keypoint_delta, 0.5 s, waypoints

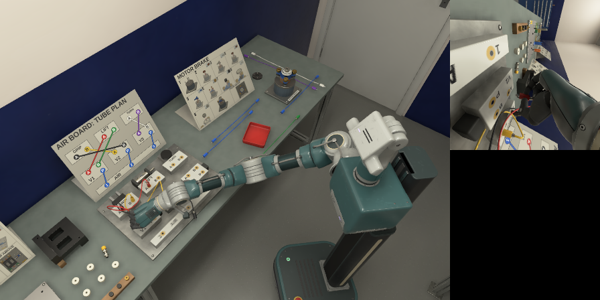R -351 1200 606, -73 60 33, -45 -5 -89, 1, tips 17 34 106, 18 56 109, 6 45 63, -10 43 56, -22 42 51. Base. Camera 2100, 0 79 62, 100 0 0

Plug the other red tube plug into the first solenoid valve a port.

R497517505497505486501504495t500506497i502491494m500500501r500500500l501500501 B500500500
